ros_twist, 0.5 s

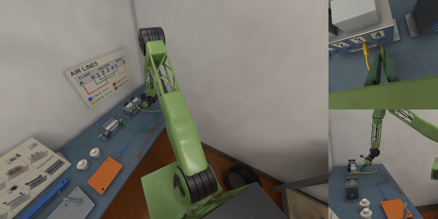R 859 47 55, 48 36 -80, 59 -81 -1, 13. Base. Head -23 47. Camera 13 163 877, 63 -27 -73, -39 -92 0

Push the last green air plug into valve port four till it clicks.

twist: {linear: {x: 0.038, y: 0.028, z: 0.000}, angular: {x: 0.00, y: 0.00, z: 0.00}}
gripper: {position: 0.000}
cmd_vel: {linear: {x: 0.000, y: 0.000}, angular: {z: 0.000}}
head: {pan: 0.00, tilt: 0.00}
